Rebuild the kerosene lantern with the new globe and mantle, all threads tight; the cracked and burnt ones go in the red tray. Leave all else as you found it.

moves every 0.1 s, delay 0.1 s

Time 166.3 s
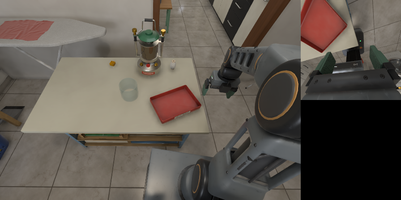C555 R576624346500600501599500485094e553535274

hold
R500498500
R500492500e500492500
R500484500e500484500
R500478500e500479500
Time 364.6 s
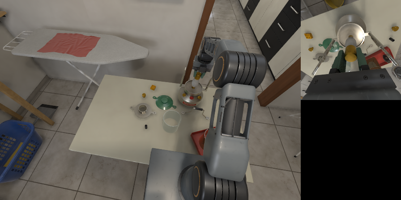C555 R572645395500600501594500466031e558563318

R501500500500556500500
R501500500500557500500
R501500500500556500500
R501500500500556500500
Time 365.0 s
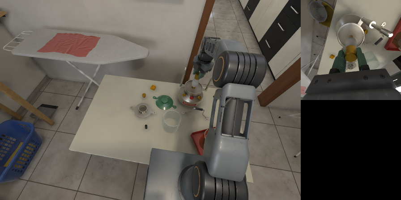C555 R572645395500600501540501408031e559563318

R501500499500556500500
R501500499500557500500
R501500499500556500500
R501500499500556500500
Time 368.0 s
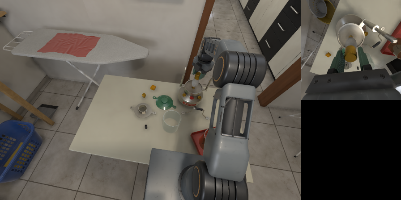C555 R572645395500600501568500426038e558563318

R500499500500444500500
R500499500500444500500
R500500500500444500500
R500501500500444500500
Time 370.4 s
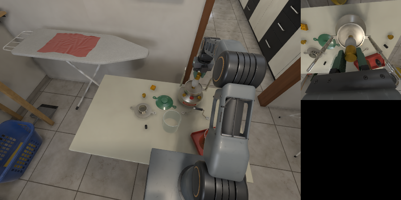C555 R572645395500600501599500485031e558563318

R501500500500556500500
R501500500500556500500
R501499500500556500500
R501500500500557500500
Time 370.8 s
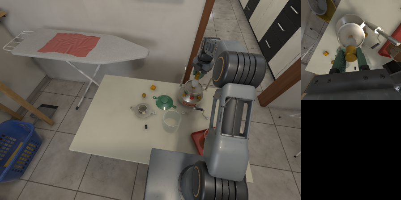C555 R572645395500600501557500418031e559563318

R501500499500556500500
R501499499500556500500
R501499499500556500500
R501499499500556500500
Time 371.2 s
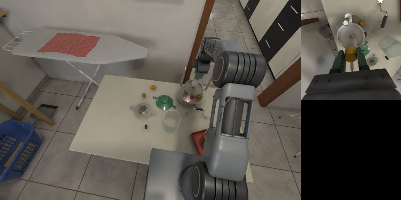C555 R572646395500600501479501402031e559563318

R501499499500556500500
R501500499500556500500
R501500499500555500500
R501499499500538500500
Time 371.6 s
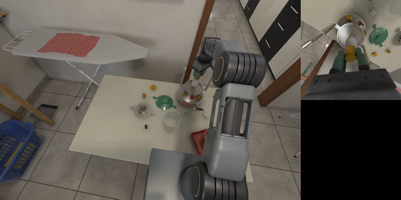C555 R572646395500600501415500448031e559563318

R501499499500516500500
hold
hold
R501499499500500500510
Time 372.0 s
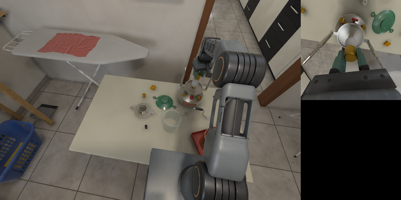C555 R572646395500600501402500480031e559563318

R501499499500500500507
hold
hold
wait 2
R499501500500491500500
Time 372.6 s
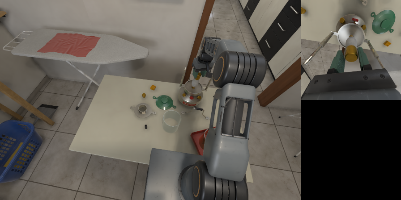C555 R572645395500600501402500480038e559563318

R500500500500470500500
R500500500500452500500
R500500500500444500500
R500500500500442500500
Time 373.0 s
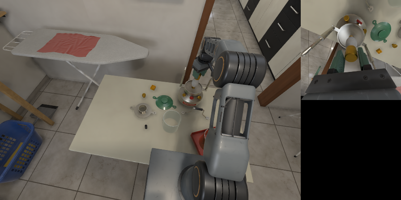C555 R572645395500600501417500444038e559563318

R500500500500442500500
R500500500500443500500
R500500500500443500500
R500500500500442500500
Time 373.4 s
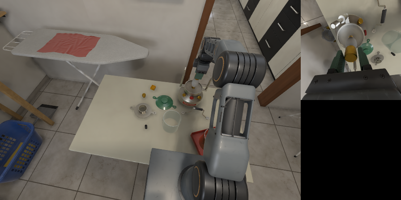C555 R572645395500600501485501401038e558563318

R500500500500442500500
R500500500500443500500
R500500500500442500500
R500500500500442500500
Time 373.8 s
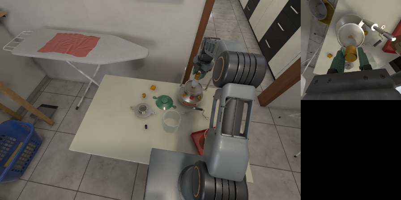C555 R572646395500600501564501423038e558563318

R500500500500442500500
R500500500500443500500
R500500500500443500500
R500500500500442500500
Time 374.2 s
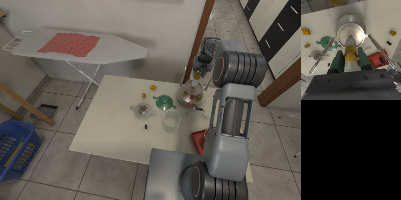C555 R572646395500600501600500495038e559563318

R500500500500443500500
R500500500500443500500
R500500500500443500500
R500500500500442500500
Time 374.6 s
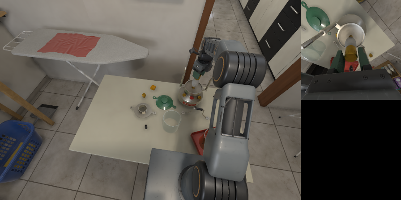C555 R572646395500600501571499571038e559563318

R500500500500443500500
R500499500500442500500
R500499500500442500500
R500500500500451500462
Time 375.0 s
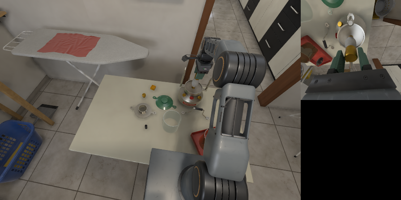C555 R572645395500600501495499600038e559563318

R500500500500473500500
hold
hold
hold
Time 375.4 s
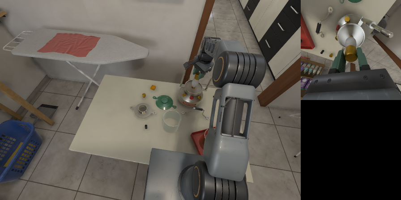C555 R572645395500600500451500587032e559563318

hold
R501500499500508500500
R501500499500528500500
R501500499500546500500
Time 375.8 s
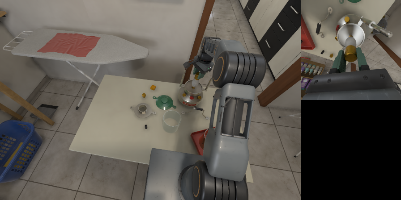C555 R572645395500600500455500589031e559563318

R501500499500554500500
R501500499500555500500
R500500499500555500500
R500500499500555500500
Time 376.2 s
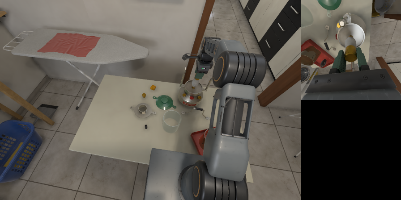C555 R572645395500600501524499597031e559563318

R501500499500556500500
R501500499500555500500
R501500499499555500500
R501500499499555500500
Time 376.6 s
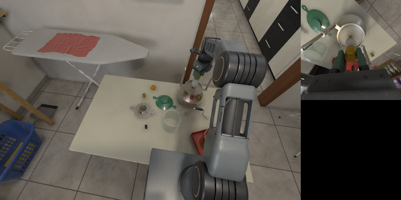C555 R572645395500600501586500551031e559563318

R501500499499555500500
R500500499499556500500
R500500499500555500500
R500500499500555500500
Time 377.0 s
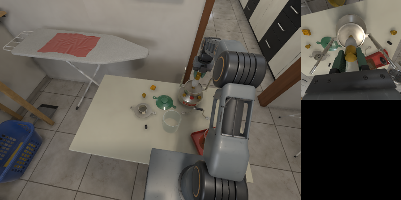C555 R572646395500600501597500474031e559563318

R501500499500555500500
R501500499499555500500
R501500499500554500500
R501500499500554500500
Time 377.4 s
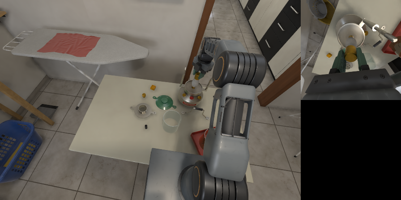C555 R572646395500600501549501413031e559563318

R500500499500555500500
R500500499499550500500
R500501499499539500500
R500501499500528500500
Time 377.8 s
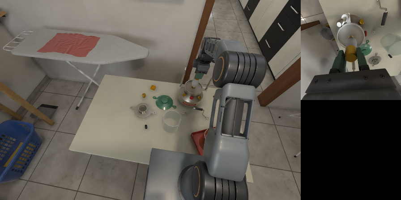C555 R572646395500600501474501403031e559563318

R500502499500524500500
R500502499500524500500
R501503499499524500500
R501503499499520500500
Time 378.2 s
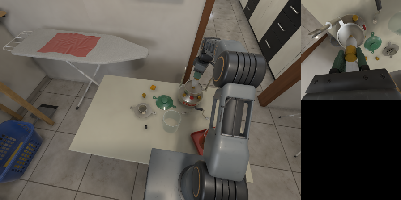C555 R572646395500600501440501420031e559563318

R500503499500512500500
hold
hold
R500500500500500500500
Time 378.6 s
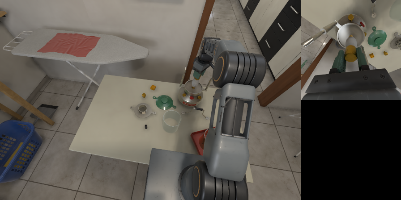C555 R572646395500600501426501433031e558563318

hold
hold
hold
R500500500500500500511
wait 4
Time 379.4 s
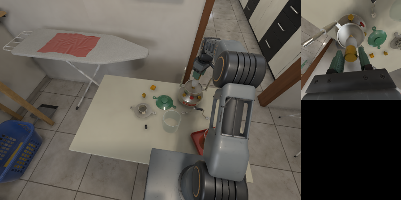C555 R572646395500600501426501433042e558563318

hold
R500487500
R500476499499500500480
R497475495500498500500
R492483489500496500500
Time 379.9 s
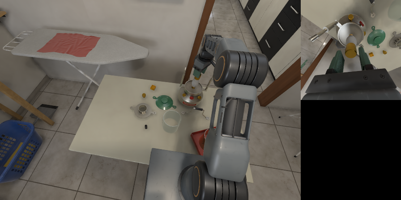C555 R572641395500600501426500433042e558562317

R483494478500493500500
R475503467500491500500
R468514458500491500500
R465522455499491500500
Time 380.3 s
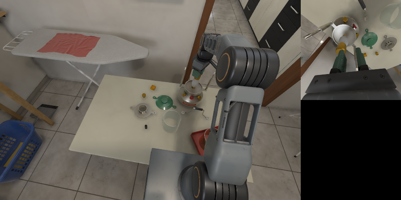C555 R565637386500600501432501426024e555553309

R464530454499491500500
R466534456500492500500
R468539458500492500500
R471541462500492501500
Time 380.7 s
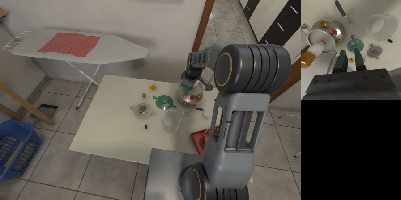C555 R551649368501600501442501418022e549546301

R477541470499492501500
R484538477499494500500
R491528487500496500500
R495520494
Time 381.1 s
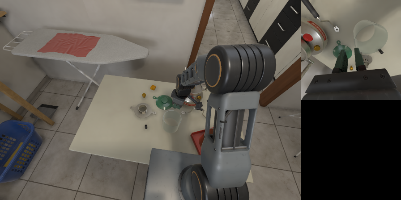C555 R541666355500600501451501413022e544548304

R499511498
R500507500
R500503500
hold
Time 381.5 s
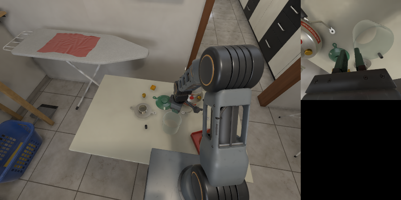C555 R539672353500600501453501412022e543551307

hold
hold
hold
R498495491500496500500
